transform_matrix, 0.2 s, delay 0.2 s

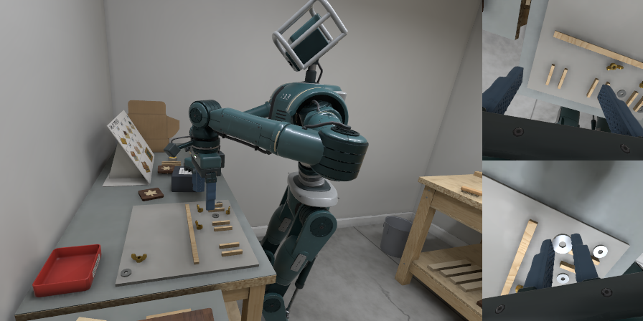R 412 87 81, 0 1 -100, -58 -81 -1, 22. L 354 385 197, -2 0 -100, 36 -93 -1, 92. Base. Camera 289 981 498, -3 -95 -32, -100 1 7
right matrix: 0.812 -0.584 0.004 0.412 -0.584 -0.812 0.007 0.087 -0.001 -0.008 -1.000 0.081; gripper: 0.022
left matrix: 0.932 0.363 -0.021 0.354 0.363 -0.932 0.001 0.385 -0.019 -0.008 -1.000 0.197; gripper: 0.092
base: 0.000 0.000 0.000

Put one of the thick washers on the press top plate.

right matrix: 0.693 -0.721 -0.004 0.444 -0.721 -0.693 0.001 -0.004 -0.003 0.002 -1.000 0.117; gripper: 0.012
left matrix: 0.932 0.363 -0.022 0.355 0.363 -0.932 0.001 0.385 -0.020 -0.009 -1.000 0.197
